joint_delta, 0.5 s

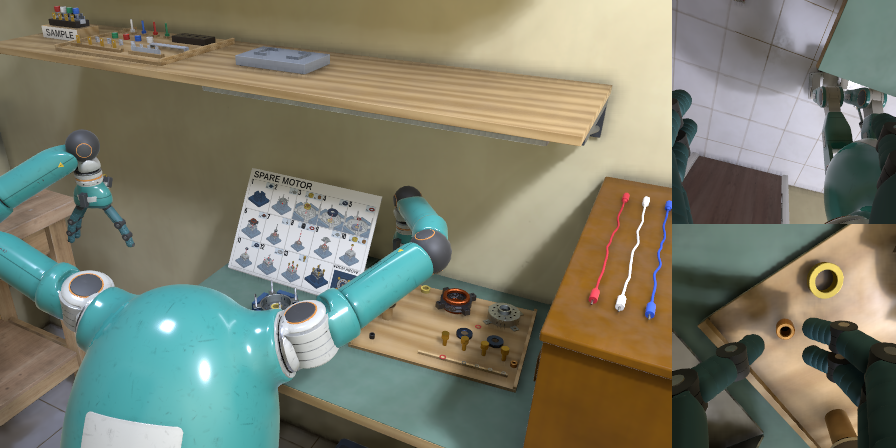R joints 120 72 -93 69 -75 88 -30, 610 -367 896, -3 -4 -100, -63 -77 6, 27, tips 0 -23 145, 12 21 146, -12 21 146. L joints 127 109 -57 121 -51 115 -37, 320 341 1095, 0 0 -100, 0 -100 0, 126, tips 0 75 145, 12 -74 147, -12 -74 147. Torso joints 376. Camera -834 -500 1815, 86 20 -46, 22 -98 0

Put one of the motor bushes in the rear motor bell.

R494499500498499494499501t500500500i500501500m500500500
